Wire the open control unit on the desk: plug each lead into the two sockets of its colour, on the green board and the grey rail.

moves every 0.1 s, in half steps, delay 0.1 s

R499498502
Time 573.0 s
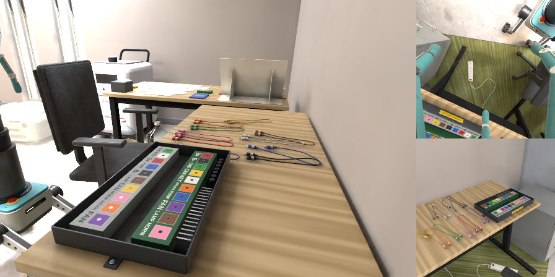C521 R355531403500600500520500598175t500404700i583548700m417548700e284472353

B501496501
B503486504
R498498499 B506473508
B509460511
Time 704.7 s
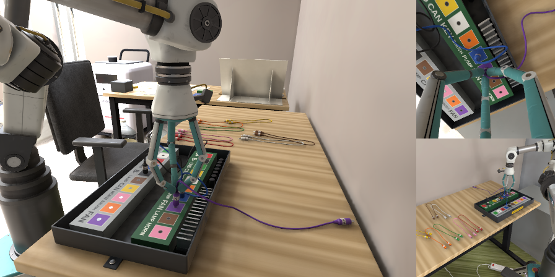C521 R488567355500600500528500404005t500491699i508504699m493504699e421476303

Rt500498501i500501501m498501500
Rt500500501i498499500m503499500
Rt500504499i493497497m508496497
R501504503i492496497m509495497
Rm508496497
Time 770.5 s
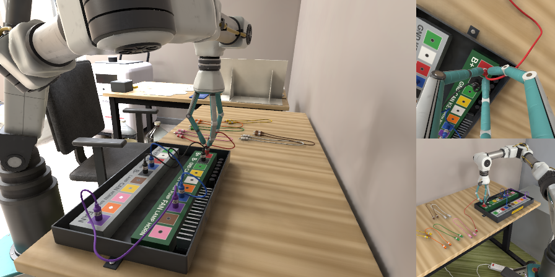C521 R503567418500600499597500477009t500490700i509505700m490506699e479490335

Rt500501500i499500500m502499500
Rt500502500i497499499m503498499
Rt500507498i492495497m509495497
Rt500510496i488493495m512493495
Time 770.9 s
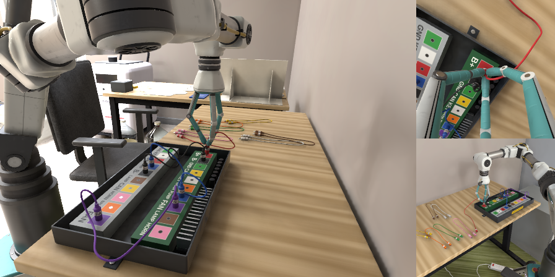C521 R503567418500600499597500477004t500491699i507504699m492505699e479490335

hold
Rt500507497i490495496m510495496
Rt500506498i491495497m509495497
hold
Rt500507498i491495496m510494496
Rm509495496
R500506500t500505498i493496497m507496497
R498508499t500504499i494497498m506497498e488500485
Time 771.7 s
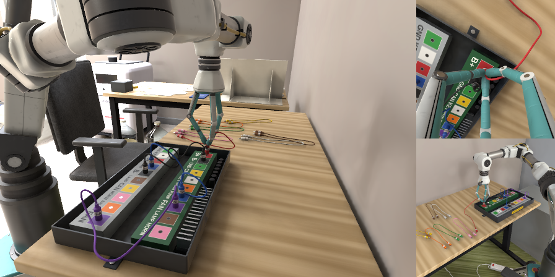C521 R503567418500600499597500477001t500493699i506503699m493504699e479490335

R497510497i495497498m505497498
R497512497i494497498m506496498
R496516499
R498518499t500504499i495497498m505497498
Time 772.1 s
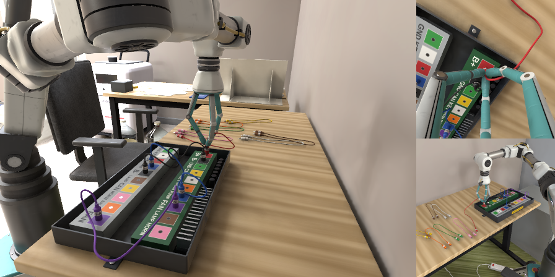C521 R503567417500600500597500477002t500493699i506503699m493504699e478490334

R500520500
R502518501t500503499i496498499
R502518501t500505498i494497498m507496498
R501520503t500507498i491495497m510494497
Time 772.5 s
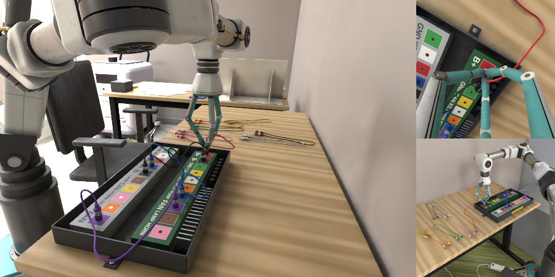C521 R502569417500600500597500477003t500492699i506503698m492504699e478490334

R501522503t500509497i488494496m512493496
R502522501t500510496i488493495m513493495
R502524501
R503526499
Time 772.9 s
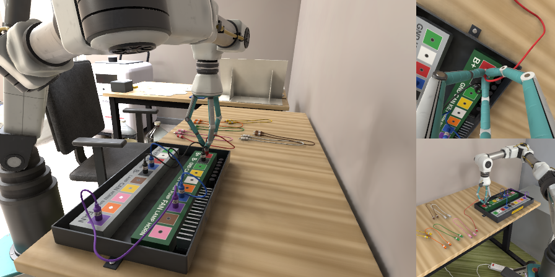C521 R502569417501600500597499477002t500493698i506503698m492504698e478491334

R502524501
R500524500
R500528500
R500530500
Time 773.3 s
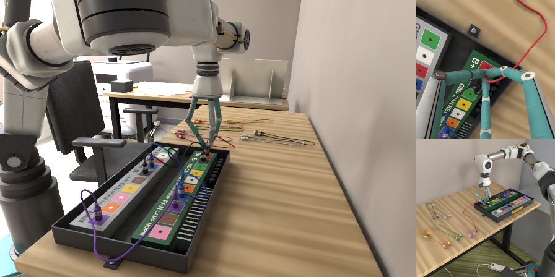C521 R503570417501600500597499477002t500494698i506503698m492505698e479491334

Rt500507499i490494497m510494497
Rt500504499i493496498m508495498
hold
hold
R500532500
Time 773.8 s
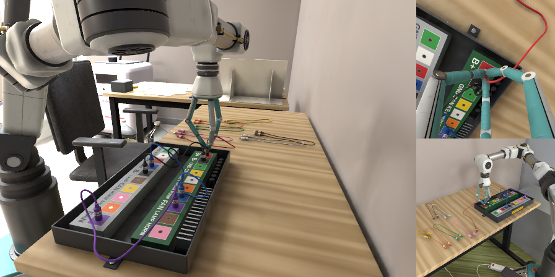C521 R503571417501600500597499477002t500494697i506503697m492505698e479491334

R500534500
hold
R501532498t500504500
R502518501t500501501i497498500m505497500
R501504503t500494501i504502501m498500501
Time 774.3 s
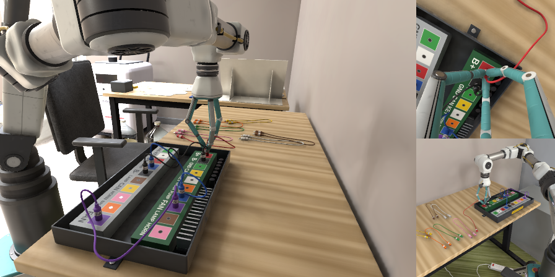C521 R502571417501600500597499477003t500494697i506504697m492505697e479491334

R501500503t500490502i508505502m494503502
R499498502t500490502i509505502m493504502
R499490504t500494501m494504502
R499480504t500498500m498501500
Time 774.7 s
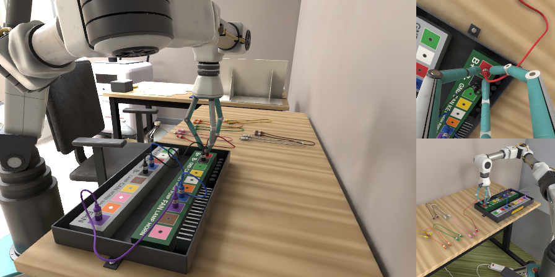C521 R503570417500600499597500477020t500483700i514508699m486508700e479491334

R499464508501502503500
R497450516502504505500i499500500e491484495
R493446533508508513500e497482503
R488454553514512522500e504486512
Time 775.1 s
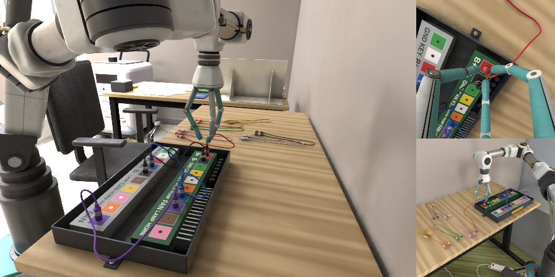C521 R502563419498600501597502475022t500482700i515509700m485509699e479489334

R480478576520518534500e515502518
R475502595525524545500i501500500e522512527
R470522610526526552500
R470536617527526556500
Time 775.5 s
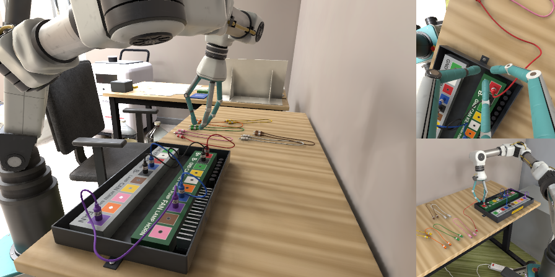C521 R496558434477596515590526466022t500482700i515509700m485509699e482488340

R469548612523526555500
R473556603522524552500
R477558585517518542500e524556528
R481556566514514532500e517544523
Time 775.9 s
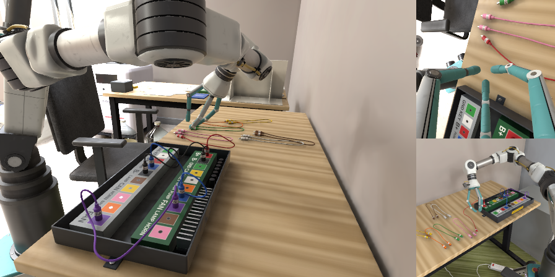C521 R489565454451581533570559459022t500482700i515509700m485509699e489496349

R489546545509510522500e509536510
R493534527505506515500e504526501
R495522513
R500512506
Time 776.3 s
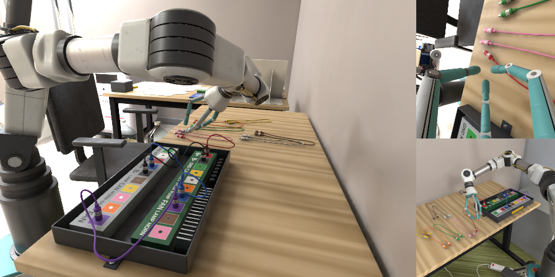C521 R486572462442571539558570459022t500482700i515509700m485509699e493503355

hold
hold
hold
hold
R497506508500502500500
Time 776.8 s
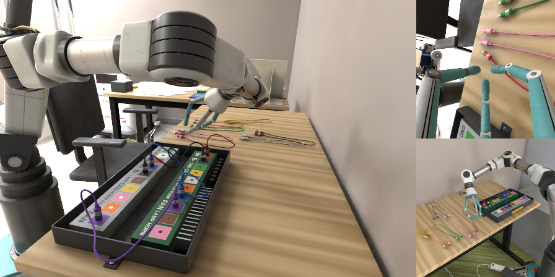C521 R486572462442571540558570459022t500482700i515509700m485509699e493504355

R490512516
R482518528500504500500
R474526538500506500500
R470532544500508500500
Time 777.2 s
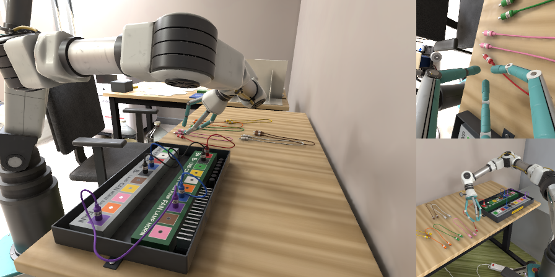C521 R484574466443571541558570458022t500482700i515509700m485509699e493504356

R470538544500508500500
R474536538e504508512
R480534527502504501500e502506507
R490526518e499504497
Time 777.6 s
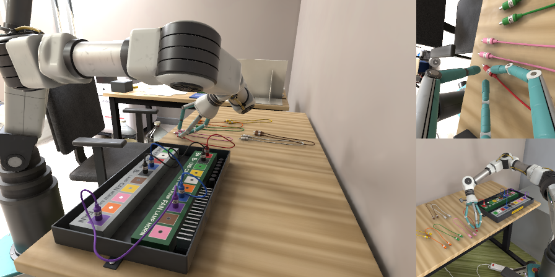C521 R479580473444571543556570456022t500482700i515509700m485509699e495506359

R495520509e498506493
R499514504
R499512502t500503500i497499500m502499500
R499512502t500505500i495498500m504498500
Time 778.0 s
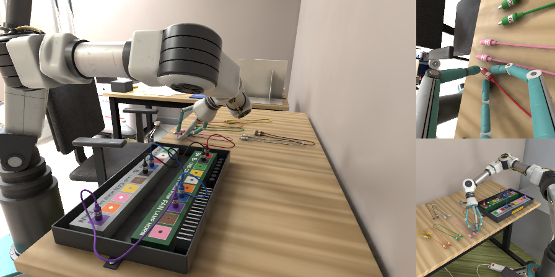C521 R478583474445571544555571456022t500482700i515509700m485509699e495507361

R499512502t500505500i496498500m504498500
R501510503t500504500i497499500m504498500
Rt500503499i496499499m504499499
R501502503t500504498i494498498m506499498
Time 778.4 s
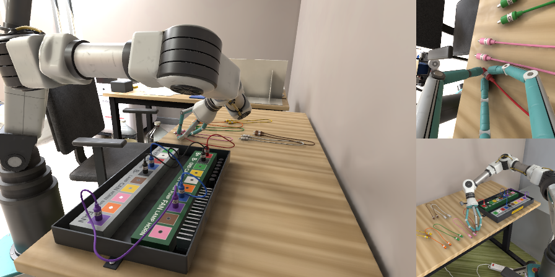C521 R478584474445570544555571456012t500488700i512505699m488504699e495508360

R501494503t500506498i492498498m508498498
R501488503
R499480502t500502500i491497498
R499468496499498502500i491497497m508497497
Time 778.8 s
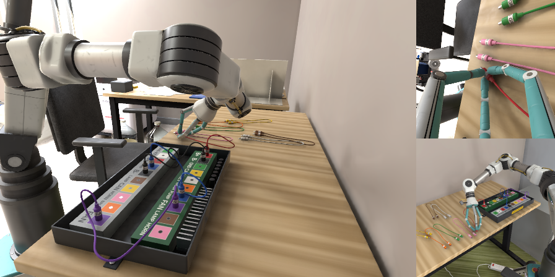C521 R478582474445571544555571456008t500492698i511504699m489505699e495508360

R500452487499494502500
R500440468501488504500i492498497m508498497
R499438449502480507500m508499498
R497450425502472511500e481486457
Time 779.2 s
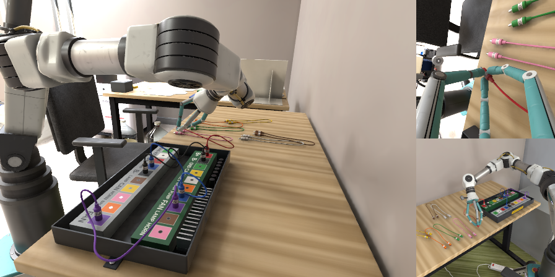C521 R477573470442570542556572459008t500492699i510504699m489504699e494505358

R496464408504468514500
R495484394507464517500
R494500390508464520500i491499497m509499497
R494510401508466520500
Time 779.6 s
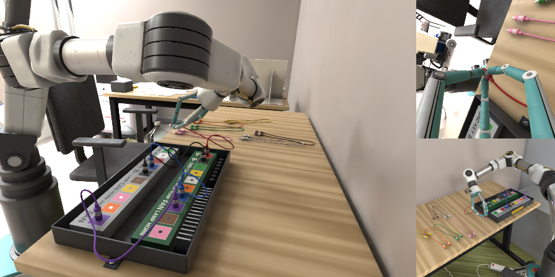C521 R475566452429563531557578473008t500492699i510504699m489504699e491504351

R495514418507472517500e488518473
R496514444506480513500m508499497e490510480
R497516465504486508500
R499518485t500499500
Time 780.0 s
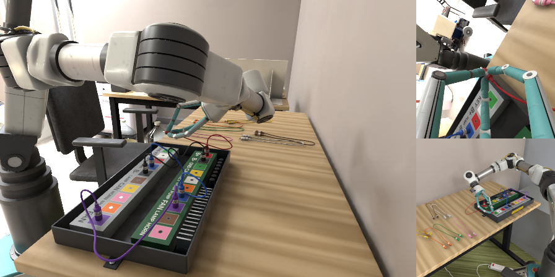C521 R474567437419554522552584486008t500492698i510505699m489505699e490508347

R499526496i491499497
R502530501
R501528503t500501500i493499498m507499498
R501526503i498500499m502500499
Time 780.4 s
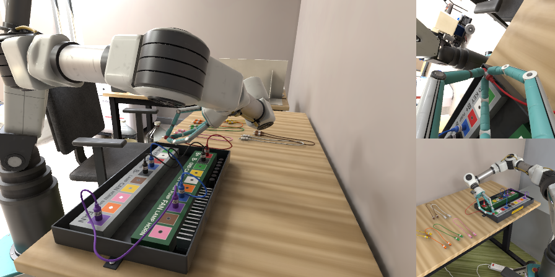C521 R473571435418553520552585488009t500491698i510505699m489505699e490510347

R501522503t500499500i501500500m499500500
R501518503i501500500m499500500
R501514503
R501512503i500501500m500501500
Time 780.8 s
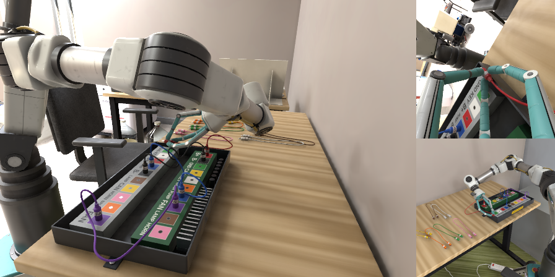C521 R473574435418553520552585487012t500489699i512505699m487505699e490511347

hold
hold
Rt500503499m501500500
Rt500499500i496499500m504499500
hold
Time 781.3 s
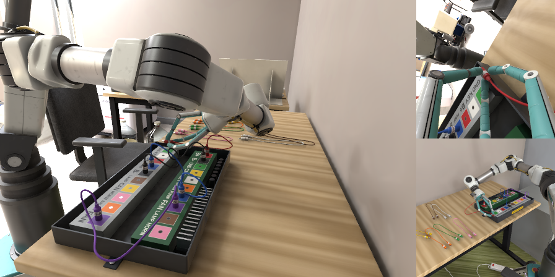C521 R474575435418553520552585488013t500487699i512505699m487506699e490512348

Ri496498500m500501500
Rt500503499i497499498m503500499
Rt500506498i493497497m507498498
Ri494497497
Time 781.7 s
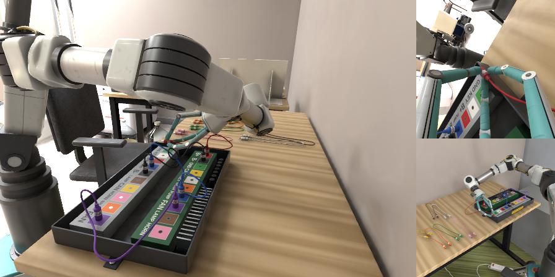C521 R473575435418553520552585487012t500485699i510505700m489505699e490512348

Rm506498498
hold
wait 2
R501494503t500509497i489494495m511494495
R499480502498502499500t500515495i481490492m518490492
